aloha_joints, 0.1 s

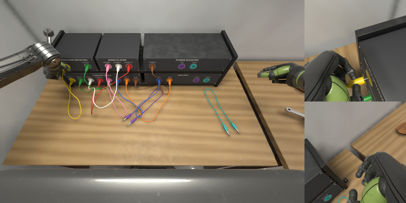R joints 74 99 -84 120 -129 38 -62, 461 -429 263, 54 51 -66, 56 -81 -17, 14, tips 17 26 106, 17 67 108, 6 43 74, -10 40 66, -22 39 59. L joints 75 62 -87 91 46 -77 139, 562 440 162, 45 -15 -88, 1 -98 18, 1, tips 18 -34 107, 19 -55 109, 7 -45 62, -10 -43 56, -22 -42 51. Torso joints 445. Base. Head 0 58. Camera 89 0 640, 53 0 -85, 0 -100 0
[1.305, 1.081, -1.517, 1.584, 0.804, -1.347, 2.424, 0.01, 0.018, -0.034, 0.107, 0.019, -0.055, 0.109, 0.007, -0.045, 0.062, -0.010, -0.043, 0.056, -0.022, -0.042, 0.051, 1.285, 1.726, -1.473, 2.095, -2.244, 0.659, -1.084, 0.15, 0.017, 0.026, 0.106, 0.017, 0.067, 0.108, 0.006, 0.043, 0.074, -0.010, 0.040, 0.066, -0.022, 0.039, 0.059, 0.445, 0.000, 0.000, 0.000, 0.002, 1.017]

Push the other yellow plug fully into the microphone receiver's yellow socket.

[1.307, 1.052, -1.511, 1.539, 0.804, -1.338, 2.406, 0.00, 0.020, -0.056, 0.092, 0.025, -0.029, 0.086, 0.007, -0.045, 0.063, -0.011, -0.043, 0.055, -0.022, -0.042, 0.051, 1.285, 1.723, -1.473, 2.092, -2.244, 0.659, -1.084, 0.15, 0.017, 0.027, 0.107, 0.017, 0.067, 0.108, 0.006, 0.044, 0.074, -0.010, 0.041, 0.066, -0.021, 0.039, 0.060, 0.445, 0.000, 0.000, 0.000, 0.002, 1.017]
